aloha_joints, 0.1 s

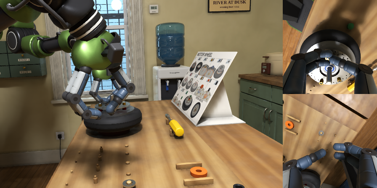R joints 33 -3 107 36 -86 119, 445 -381 169, 0 0 -100, -85 -52 0, 16, tips 0 -17 130, 12 16 131, -12 16 131. L joints -39 -3 97 -36 -78 -112, 424 25 105, -2 0 -100, 89 45 -2, 0, tips 0 7 127, 12 -3 129, -12 -6 129. Torso joints 837. Base. Camera 486 -801 284, 7 98 -18, 100 -8 -4
[-0.678, -0.055, 1.697, -0.629, -1.363, -1.957, 0.00, 0.000, 0.007, 0.127, 0.012, -0.003, 0.129, -0.012, -0.006, 0.129, 0.577, -0.045, 1.872, 0.620, -1.498, 2.074, 0.13, 0.000, -0.017, 0.130, 0.012, 0.016, 0.131, -0.012, 0.016, 0.131, 0.837, 0.000, 0.000, 0.000]

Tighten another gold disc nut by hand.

[-0.602, -0.144, 1.782, -0.330, -1.013, -2.610, 0.00, 0.000, 0.003, 0.125, 0.012, -0.002, 0.128, -0.012, -0.004, 0.128, 0.578, -0.047, 1.875, 0.621, -1.499, 2.073, 0.13, 0.000, -0.017, 0.130, 0.012, 0.015, 0.131, -0.012, 0.016, 0.131, 0.837, 0.000, 0.000, 0.000]
